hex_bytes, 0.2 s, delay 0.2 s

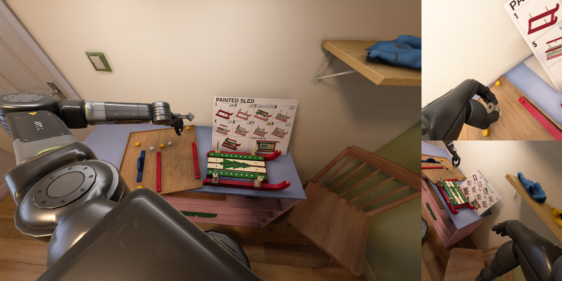R 600 247 91, 0 100 0, -35 0 94, 96, tips 15 -12 123, 21 106 124, 4 106 125, -13 107 122, -28 104 102. L -162 512 511, -1 100 0, -4 0 -100, 13, tips 15 -33 125, 23 -59 125, 6 -62 125, -10 -43 56, -22 -42 51. Base. Head 34 49. Camera 657, 0 75 66, 100 0 0

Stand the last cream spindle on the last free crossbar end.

800800800800800800000800800800800800800800800800800800800800800800A938697467F97F78D5FEF800800800800800800800800800800800800800800800800800800800800
